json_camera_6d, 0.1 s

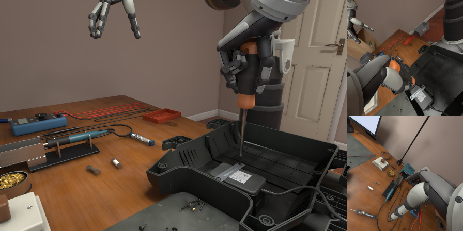R -127 -189 503, 0 95 30, -77 19 -60, 81, tips 13 -10 103, 18 89 104, 3 90 105, -11 90 102, -24 88 86. L 119 -45 345, 13 93 35, 56 22 -80, 20, tips 13 -23 104, 20 -55 105, 5 -57 104, -9 -36 47, -18 -35 43. Camera 254, 1 -95 -30
{"right": {"position": [-0.127, -0.189, 0.503], "rotation": [0.634, 0.239, -0.736, -0.774, 0.190, -0.605], "gripper": 0.081, "thumb": [0.013, -0.010, 0.103], "index": [0.018, 0.089, 0.104], "middle": [0.003, 0.090, 0.105], "ring": [-0.011, 0.090, 0.102], "little": [-0.024, 0.088, 0.086]}, "left": {"position": [0.119, -0.045, 0.345], "rotation": [0.820, -0.294, 0.491, 0.558, 0.222, -0.799], "gripper": 0.020, "thumb": [0.013, -0.023, 0.104], "index": [0.020, -0.055, 0.105], "middle": [0.005, -0.057, 0.104], "ring": [-0.009, -0.036, 0.047], "little": [-0.018, -0.035, 0.043]}}

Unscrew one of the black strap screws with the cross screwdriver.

{"right": {"position": [-0.127, -0.189, 0.503], "rotation": [0.634, 0.239, -0.736, -0.774, 0.190, -0.605], "gripper": 0.081, "thumb": [0.013, -0.010, 0.103], "index": [0.018, 0.089, 0.104], "middle": [0.003, 0.090, 0.105], "ring": [-0.011, 0.090, 0.102], "little": [-0.024, 0.088, 0.086]}, "left": {"position": [0.122, -0.046, 0.351], "rotation": [0.819, -0.295, 0.492, 0.560, 0.222, -0.798], "gripper": 0.005, "thumb": [0.014, -0.043, 0.097], "index": [0.018, -0.047, 0.103], "middle": [0.005, -0.049, 0.101], "ring": [-0.009, -0.036, 0.046], "little": [-0.018, -0.035, 0.043]}}
